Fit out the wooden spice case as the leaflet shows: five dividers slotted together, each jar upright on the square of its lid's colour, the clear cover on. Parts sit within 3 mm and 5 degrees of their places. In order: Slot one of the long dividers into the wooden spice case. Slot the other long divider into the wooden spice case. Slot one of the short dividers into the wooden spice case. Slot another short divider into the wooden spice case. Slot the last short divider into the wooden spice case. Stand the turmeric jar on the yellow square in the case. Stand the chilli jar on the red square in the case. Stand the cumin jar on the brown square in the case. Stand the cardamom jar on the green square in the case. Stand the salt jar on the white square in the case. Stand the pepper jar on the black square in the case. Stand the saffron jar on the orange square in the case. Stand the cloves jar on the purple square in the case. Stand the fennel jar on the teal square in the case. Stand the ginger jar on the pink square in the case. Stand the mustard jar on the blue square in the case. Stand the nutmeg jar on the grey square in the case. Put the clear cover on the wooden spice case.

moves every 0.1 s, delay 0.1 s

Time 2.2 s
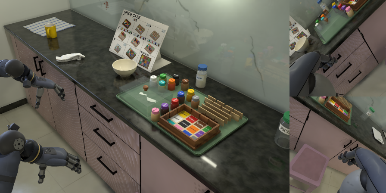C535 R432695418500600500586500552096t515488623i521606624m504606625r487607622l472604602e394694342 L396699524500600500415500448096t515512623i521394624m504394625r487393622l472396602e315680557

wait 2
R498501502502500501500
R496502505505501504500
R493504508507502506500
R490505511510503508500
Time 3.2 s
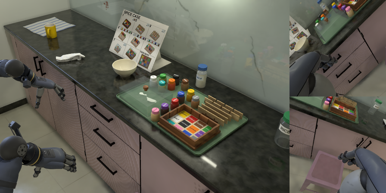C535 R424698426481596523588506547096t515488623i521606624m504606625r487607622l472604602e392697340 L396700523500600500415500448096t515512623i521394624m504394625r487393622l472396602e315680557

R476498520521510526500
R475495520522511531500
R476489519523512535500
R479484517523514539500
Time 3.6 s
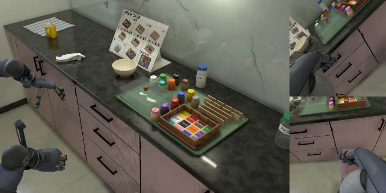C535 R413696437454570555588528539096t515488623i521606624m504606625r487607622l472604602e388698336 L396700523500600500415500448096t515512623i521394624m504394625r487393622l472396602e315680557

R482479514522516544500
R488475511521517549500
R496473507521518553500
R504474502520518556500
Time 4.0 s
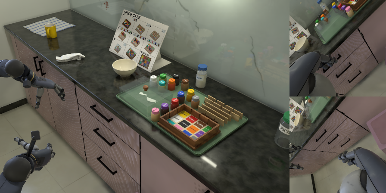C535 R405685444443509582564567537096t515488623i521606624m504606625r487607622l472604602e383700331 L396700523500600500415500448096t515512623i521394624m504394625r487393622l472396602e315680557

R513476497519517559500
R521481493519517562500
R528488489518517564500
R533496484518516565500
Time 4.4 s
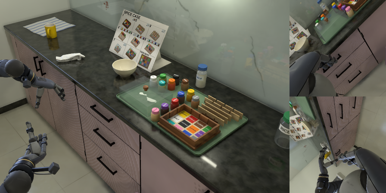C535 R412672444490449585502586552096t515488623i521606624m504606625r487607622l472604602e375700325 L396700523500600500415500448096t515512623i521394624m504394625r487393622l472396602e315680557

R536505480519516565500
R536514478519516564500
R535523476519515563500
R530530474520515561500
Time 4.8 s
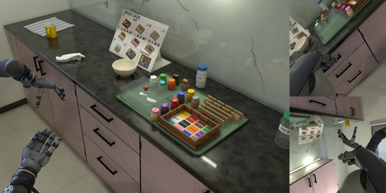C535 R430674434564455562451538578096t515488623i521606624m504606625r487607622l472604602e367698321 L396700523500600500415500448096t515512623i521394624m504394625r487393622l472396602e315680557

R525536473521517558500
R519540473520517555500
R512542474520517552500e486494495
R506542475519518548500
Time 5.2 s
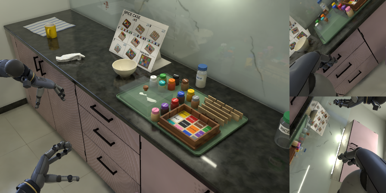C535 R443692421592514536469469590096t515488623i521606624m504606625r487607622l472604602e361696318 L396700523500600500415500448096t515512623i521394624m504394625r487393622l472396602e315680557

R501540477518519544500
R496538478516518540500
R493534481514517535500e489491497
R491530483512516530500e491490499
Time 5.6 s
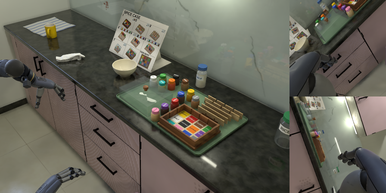C535 R443713410572565524526442577096t515488623i521606624m504606625r487607622l472604602e355693316 L396700523500600500415500448096t515512623i521394624m504394625r487393622l472396602e315680557

R491526485510515526500
R491522488508513521500
R492517491506510516500
R493512494504508512500
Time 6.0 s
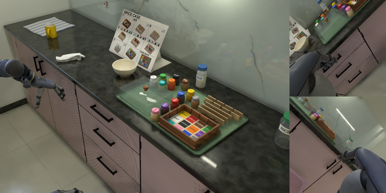C535 R438726403546586523565450557096t515488623i521606624m504606625r487607622l472604602e351690315 L396700524500600500415500448096t515512623i521394624m504394625r487393622l472396602e315680557

R495507496503505508500
hold
R500500499500500501500
hold
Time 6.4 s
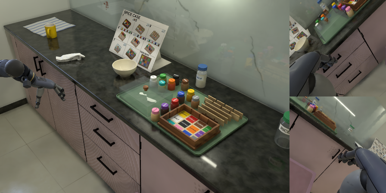C535 R436729401537590524575456549096t515488623i521606624m504606625r487607622l472604602e350689315 L396700524500600500415500448096t515512623i521394624m504394625r487393622l472396602e315680557

hold
hold
R500499500 L500498500
R500495500e501494500 L500494500e500494500
R500488500e501487500 L499488500e500488500
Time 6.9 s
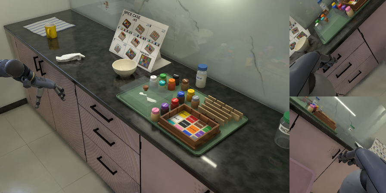C535 R436729401536590524575456550096t515488623i521606624m504606625r487607622l472604602e350689315 L396699524500600500415500448096t515512623i521394624m504394625r487393622l472396602e315680557

R499482500e501482500 L499483500e499483501
R499478500e500479500 L500479500e500479500
R500474500e500476500 L500474500e500476499
R500473500e500477500 L500473500e500476499
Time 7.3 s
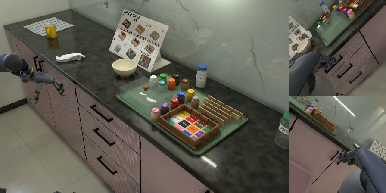C535 R436722401536590524575456550096t515488623i521606624m504606625r487607622l472604602e350682315 L396692523500600500415500448096t515512623i521394624m504394625r487393622l472396602e315672557

R500475500e500478500 L500475500e500477499
R500479500e500479500 L500480500e500479500
R500480500e500479500 L500479500e500479500
R500479500e500479500 L500478500e500479500
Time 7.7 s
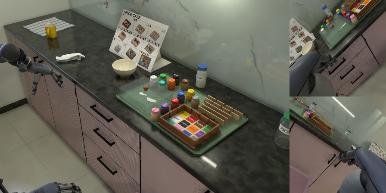C535 R436711401536590524575456550096t515488623i521606624m504606625r487607622l472604602e350672315 L396681523500600500415500448096t515512623i521394624m504394625r487393622l472396602e315662556

R500479500e500479500 L499479500e500479500
R500480500e500479500 L499481500e500480500
R500481500e500480500 L500481500e500481500
R500480500e500481500 L500480500e500480500
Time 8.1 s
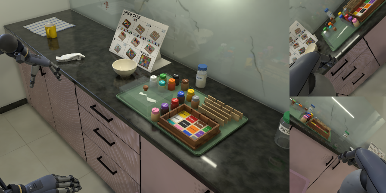C535 R436701401536590524575456550096t515488623i521606624m504606625r487607622l472604602e350662315 L396671523500600500415500448096t515512623i521394624m504394625r487393622l472396602e315652556

R500480500e500480500 L500480500e500480500
R499481500e500480500 L500481500e500480500
R499481500e500480500 L500481500e500480500
R500483500e501481500 L500483500e500481501
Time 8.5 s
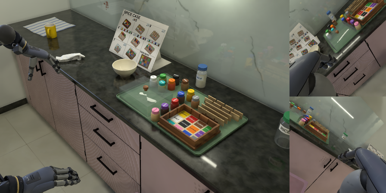C535 R436693401536590524575456550096t515488623i521606624m504606625r487607622l472604602e350654315 L396663523500600500415500448096t515512623i521394624m504394625r487393622l472396602e315644556

R500488500e501484500 L500488500e499485502
R500494500e500490500 L500494501
R500498501
L500500500
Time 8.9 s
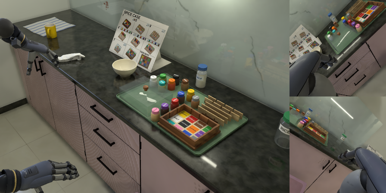C535 R436687401536590524575456550096t515488623i521606624m504606625r487607622l472604602e350647315 L396657523500600500415500448096t515512623i521394624m504394625r487393622l472396602e315637557

hold
hold
hold
B503500504
B509500513
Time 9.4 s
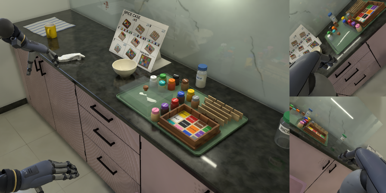C535 R436687401536590524575456550096t515488623i521606624m504606625r487607622l472604602e350647315 L396657523500600500415500448096t515512623i521394624m504394625r487393622l472396602e315637557

B517500525
R502501503 L501501504 B525501537
B533501547
B539502555
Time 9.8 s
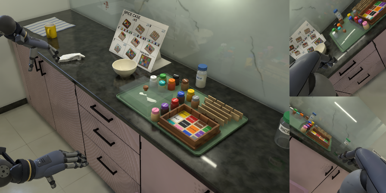C535 R443687416535590527571456555096t515488623i521606624m504606625r487607622l472604602e365647324 L395657534500600500419500442096t515512623i521394624m504394625r487393622l472396602e311637562

R501500502 B545502563
R500499502 B549503568
L500501502 B551503572
R499500502 L499501502 B553504575
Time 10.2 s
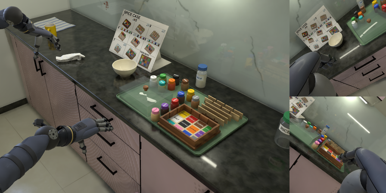C535 R460687458529590533560456567096t515488623i521606624m504606625r487607622l472604602e400647352 L390657565500600500431500428096t515512623i521394624m504394625r487393622l472396602e302637577

L498500501 B554504576
B553504574
B550504569
B547503564
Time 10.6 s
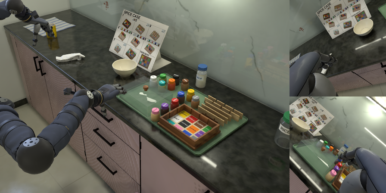C535 R468687513520590539542456579096t515488623i521606624m504606625r487607622l472604602e434647396 L374657601500600500450500413096t515512623i521394624m504394625r487393622l472396602e286637591

B542503557
B536502551
B529502541
R500499497 B522501530
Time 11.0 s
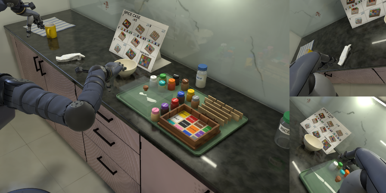C535 R465687557513590542527456586096t515488623i521606624m504606625r487607622l472604602e454647435 L357658626500600499467500406096t515512623i521394624m504394625r487393622l472396602e272637600

L501498497 B514501518
B507501507
R501499497 B505501496
B510501482
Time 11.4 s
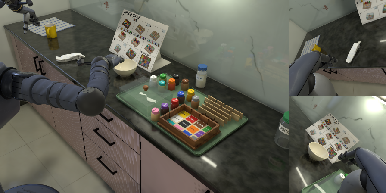C535 R462687572510590542521456587096t515488623i521606624m504606625r487607622l472604602e459647450 L350657634500600499473500404096t515512623i521394624m504394625r487393622l472396602e268637603

B519500466
R501501502 L503502503 B527499451
R503502502 B533499439
R503501499500501500500 B538498432
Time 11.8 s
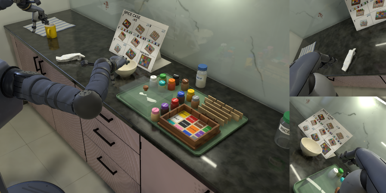C535 R471687566514590541529456585096t515488623i521606624m504606625r487607622l472604602e456647446 L365657639500600500464500407096t515512623i521394624m504394625r487393622l472396602e281637615

B541498426
L501500499 B542497424
L501500500 B540497426
B537497432
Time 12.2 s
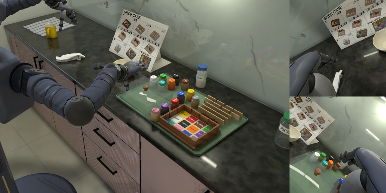C535 R490687551523590537547456577096t515488623i521606624m504606625r487607622l472604602e450647437 L402657645500600500446500416096t515512623i521394624m504394625r487393622l472396602e314637639

B533498441
B527498453
R498499500 L497499500 B519499466
B511499481
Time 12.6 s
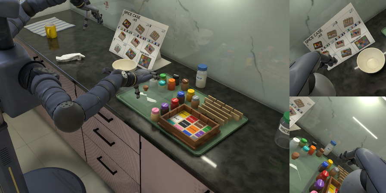C535 R504687536529590533560456567096t515488623i521606624m504606625r487607622l472604602e443647430 L434657643500600500431500427096t515512623i521394624m504394625r487393622l472396602e346637654

R498499501
R498499501500499500500 L497499500
hold
hold
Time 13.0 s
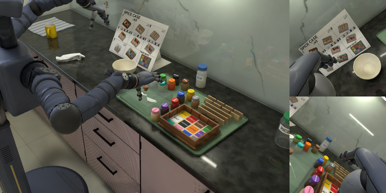C535 R506687532530590532562456565096t515488623i521606624m504606625r487607622l472604602e442647429 L439657642500600500429500430096t515512623i521394624m504394625r487393622l472396602e352637656

hold
hold
hold
hold
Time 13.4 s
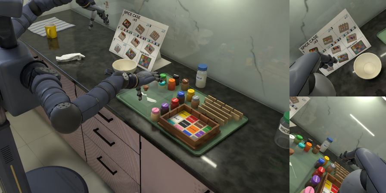C535 R506687533530590532562456566096t515488623i521606624m504606625r487607622l472604602e442647429 L439657643500600500429500430096t515512623i521394624m504394625r487393622l472396602e352637656

B501500496
B506500484
B513500467
R502501499 L503501499 B519499452
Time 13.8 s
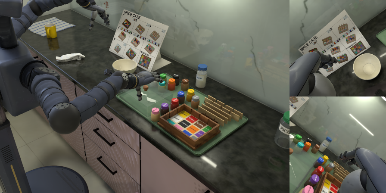C535 R506687531531590531563456564096t515488623i521606624m504606625r487607622l472604602e441647428 L441657641500600500428500431096t515512623i521394624m504394625r487393622l472396602e355637657

B523499442
B525499439
R500500499 B523499441
B520499448
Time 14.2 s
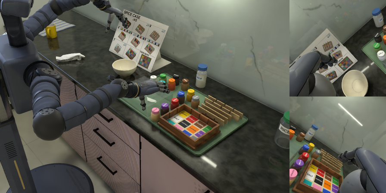C535 R512687510535590526573456553096t515488623i521606624m504606625r487607622l472604602e430647420 L467657631500600500417500444096t515512623i521394624m504394625r487393622l472396602e384637660

B515499462
B508500479
R499499502 B503500498
L497499502 B504500515
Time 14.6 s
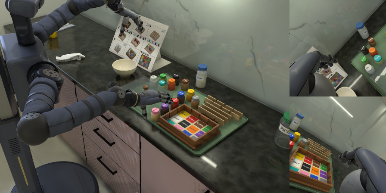C535 R514688495538590521579456544096t515488623i521606624m504606625r487607622l472604602e421646416 L484658620499600500411499455096t515512623i521394624m504394625r487393622l472396602e405637660

B508500532
R501500503 L501501503 B513500546
R502501504 B516501557
L500501503 B518501565
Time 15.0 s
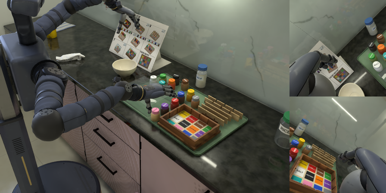C535 R519687510536590525575456550096t515488623i521606624m504606625r487607622l472604602e435647423 L479657632500600500415500447096t515512623i521394624m504394625r487393622l472396602e397637665

B519501568
R499499501 B518501567
B517501562
R500500499 B515501553
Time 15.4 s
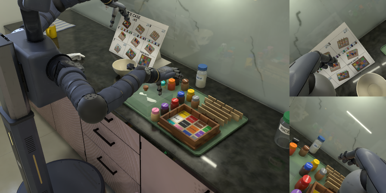C535 R529687547531590531563456564096t515488623i521606624m504606625r487607622l472604602e464647444 L464657658500600500428500431096t515512623i521394624m504394625r487393622l472396602e377638673

B511500540
R499500498 B507500524
L500499497 B503500509
R500499496 L501499497
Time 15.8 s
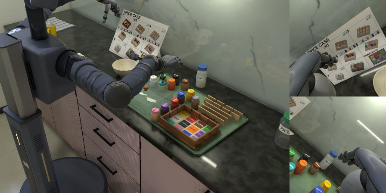C535 R531687571526590535554457572096t515488623i521606624m504606625r487607622l472604602e480647460 L453658672500600499437500422096t515512623i521394624m504394625r487393622l472396602e365638676

hold
hold
L500500501
hold
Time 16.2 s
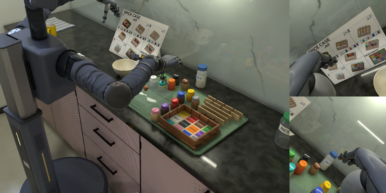C535 R531687570526590535554456572096t515488623i521606624m504606625r487607622l472604602e480647460 L453657672500600500437500422096t515512623i521394624m504394625r487393622l472396602e365638676

hold
hold
hold
Ri501500500r500489501l500498501
